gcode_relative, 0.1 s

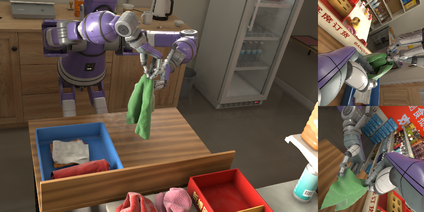R 600 92 363, 19 0 -98, 1 100 0, 0, tips 11 43 124, 23 50 126, 4 51 126, -12 47 121. L 544 102 311, 4 -100 -8, -91 -7 42, 6, tips 15 -37 124, 21 -58 125, 4 -58 125, -12 -54 122. Base. Camera 1634 -404 927, -75 41 -52, 39 91 16

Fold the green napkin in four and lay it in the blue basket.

T2 G91 G1 X0.0 Y0.0 Z0.0 A0.0 B0.0 C0.0 S5.6
